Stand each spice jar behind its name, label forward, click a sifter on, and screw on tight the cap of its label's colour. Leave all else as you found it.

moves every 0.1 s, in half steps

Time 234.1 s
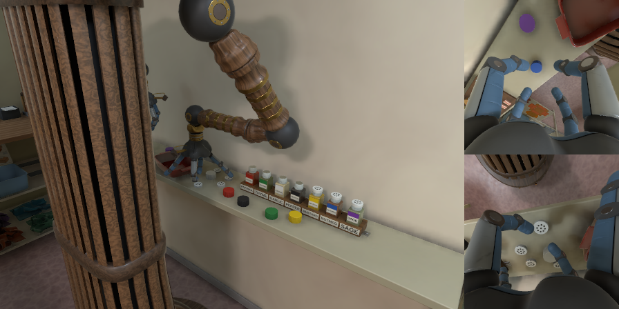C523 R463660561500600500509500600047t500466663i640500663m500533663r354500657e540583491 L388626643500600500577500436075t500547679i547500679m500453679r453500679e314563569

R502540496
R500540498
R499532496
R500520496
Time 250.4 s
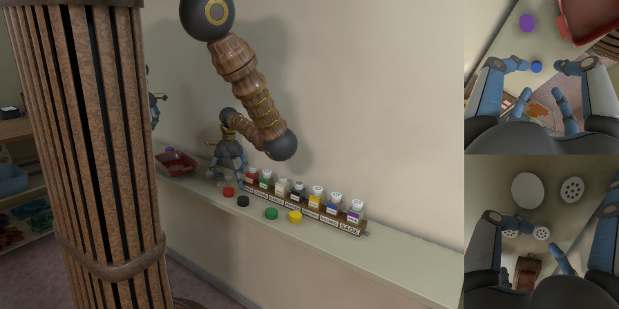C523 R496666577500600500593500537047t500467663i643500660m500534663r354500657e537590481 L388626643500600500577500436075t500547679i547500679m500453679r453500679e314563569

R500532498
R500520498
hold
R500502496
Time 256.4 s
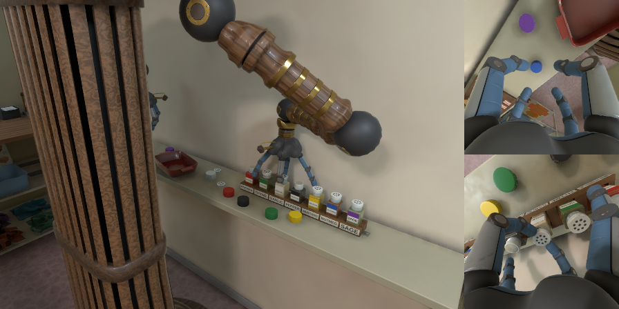C523 R551645531500600500534500594033t500474663i616500677m500526662r378500675e574563429 L388626643500600500577500436075t500547679i547500679m500453679r453500679e314563569

R500496498t500499500m500501500
R500488496t500498500m500501500
R499482496t500498500m500502500
R498480498
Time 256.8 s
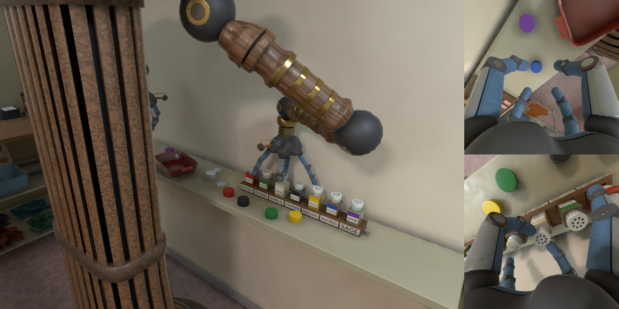C523 R550642530500600500534500594037t500472663i616500677m500528663r378500675e575562429 L388626643500600500577500436075t500547679i547500679m500453679r453500679e314563569

R500486498t500499500
Rt500499500i515500492r489500493
Ri517500491r486500491
Ri517500490r486500491
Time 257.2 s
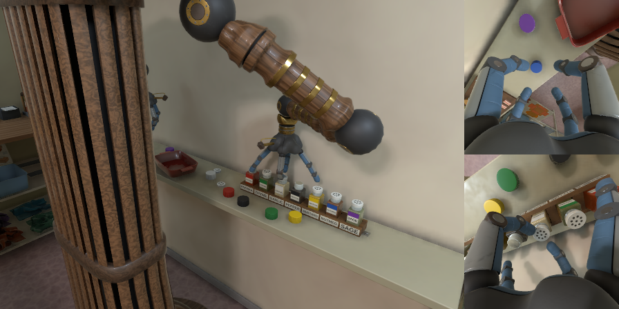C523 R551641531500600500534500594039t500471663i630500670m500529663r367500668e575562429 L388626643500600500577500436075t500547679i547500679m500453679r453500679e314563569

Rt500503500i518500486m500497500r485500488
Rt500505500m500495500
R498502498t500505500m500495500
Rt500505500m500495500r497500497
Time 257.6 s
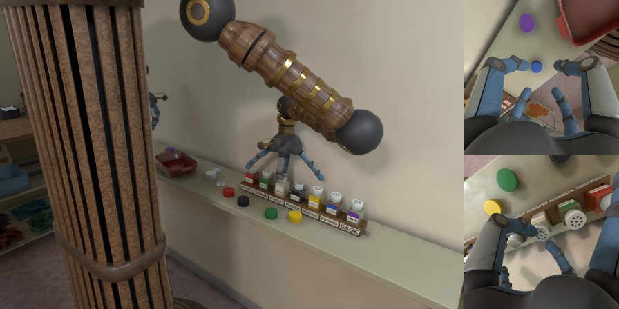C523 R550641531500600500534500594029t500476663i645500658m500525663r355500658e575562429 L388626643500600500577500436075t500547679i547500679m500453679r453500679e314563569

Rt500505500m500495500
Rt500505500m500495500
R500500496t500505500m500495500
Rt500505500m500495500
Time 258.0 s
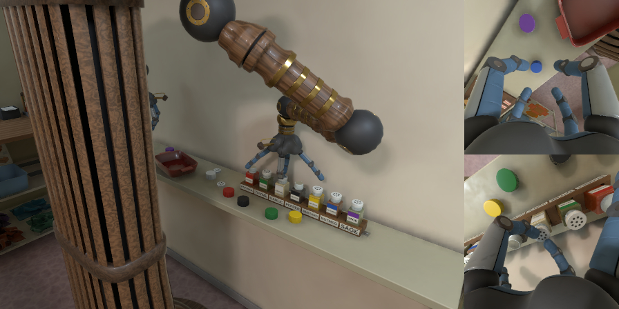C523 R550641530500600500534500594017t500482663i645500658m500519663r354500657e575562429 L388626643500600500577500436075t500547679i547500679m500453679r453500679e314563569

Rt500505500m500495500
R500500498t500505500m500495500
R500502498t500505500m500495500
R500506498t500505500m500494500
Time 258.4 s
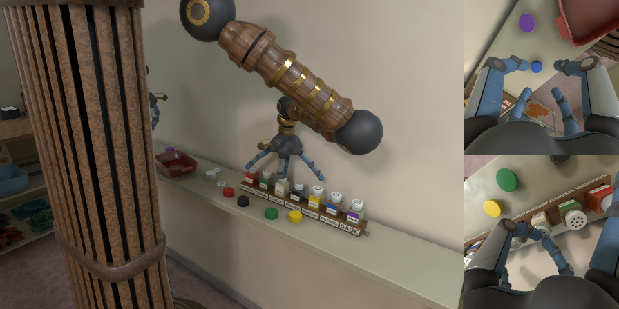C523 R551642531500600500534500594004t500489663i645500658m500513663r354500657e575562429 L388626643500600500577500436075t500547679i547500679m500453679r453500679e314563569

R500510498t500505500m500494499
R499518496t500505500m500495500
R499528496t500502498i500500501m500495497r501500501
R500534496t500509492i496500503m500483486r504500504
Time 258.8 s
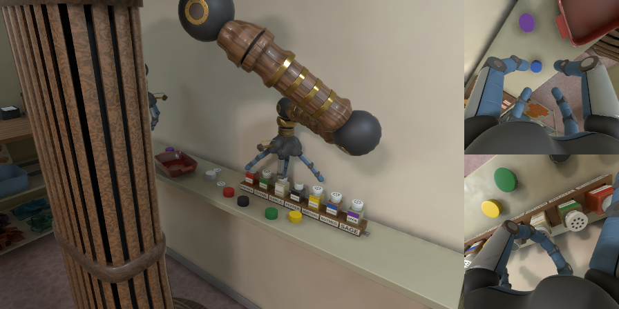C523 R550643531500600501534499594000t500493659i646500658m500508659r355500658e574563429 L387626643500600500577500436075t500547679i547500679m500453679r453500679e314562569

R500538496t500516485i492500506m500473475r507500506
Rt500519485i492500506m500471473r508500506
Rt500518488i492500506m500472476r508500506
Ri492500506r508500506
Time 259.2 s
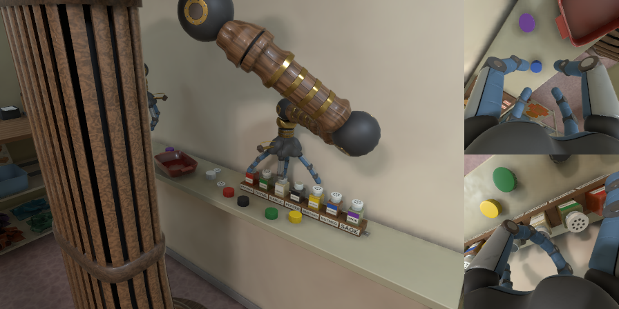C523 R550644531500600501533499594000t500494657i636500665m500507657r364500665e574563429 L388626643500600500577500436075t500547679i547500679m500453679r453500679e314563569

Ri492500505r508500505
Rt500517488i493500504m500472476r507500504
R500518496t500508494i501500500m500483486r499500500e501500506
R500504496t500490502i511500493m500504499r490500493
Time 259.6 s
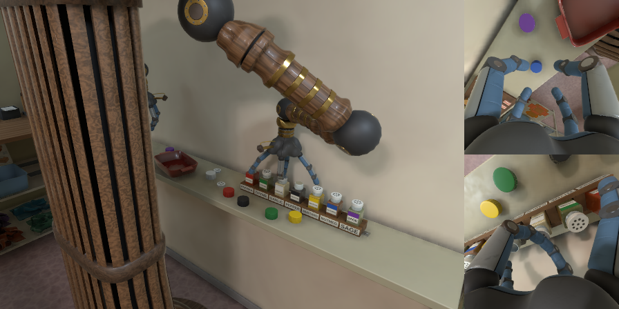C523 R550644531500600501533499594000t500494657i632500668m500507657r368500669e574563429 L388626643500600500577500436075t500547679i547500679m500453679r453500679e314563569

R500494496t500477506i515500489m500521505r486500490
R500484496t500480506i512500491m500523506r488500490
R499482494t500481506m500519506
Rt500491502
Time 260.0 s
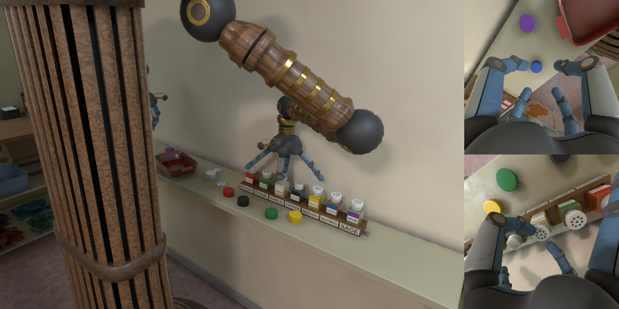C523 R550641531500600500534500594040t500469663i646500658m500529663r355500658e575562429 L388626643500600500577500436075t500547679i547500679m500453679r453500679e314563569

Rt500497500m500503500
Rt500502499
hold
R500502498t500501500
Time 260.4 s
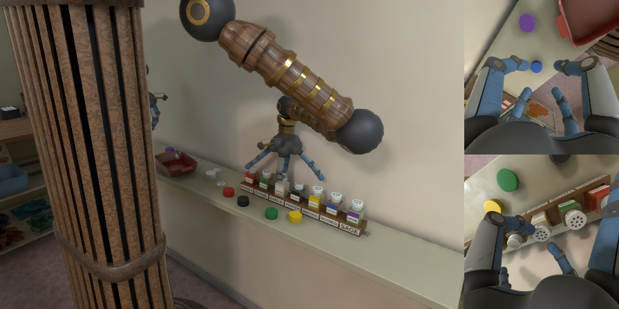C523 R550641531500600500534500594041t500470663i646500658m500530662r355500658e575562429 L388626643500600500577500436075t500547679i547500679m500453679r453500679e314563569

R500508498
R500512498
R500512498
R500512498
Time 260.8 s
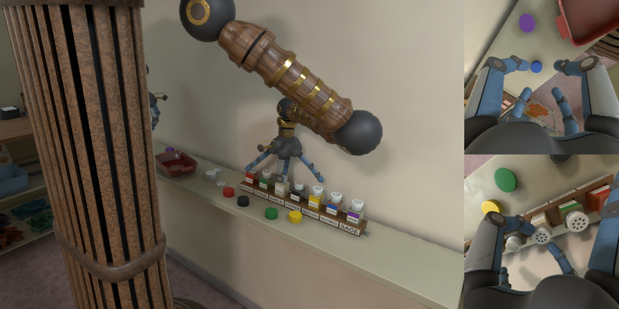C523 R551644531500600500534500594041t500470663i646500658m500530662r355500657e575562429 L388626643500600500577500436075t500547679i547500679m500453679r453500679e314563569

R500508496
hold
hold
hold
R500502498t500506500m500495500
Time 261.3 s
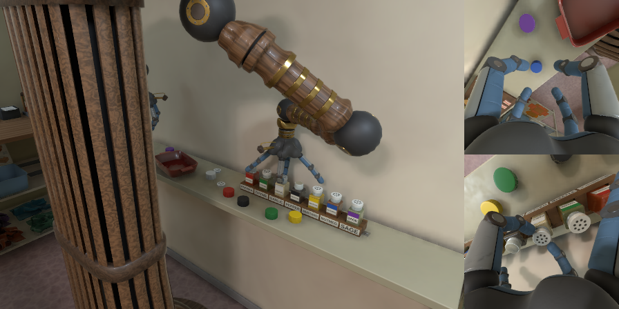C523 R551645530500600500534500594041t500470663i646500658m500530662r355500657e574563429 L388626643500600500577500436075t500547679i547500679m500453679r453500679e314563569

Rt500511500m500489500
R498502498t500502499m500498499r500500501
Rt500502496i497500502m500494495r503500503
Rt500506493i493500506m500489491r508500506
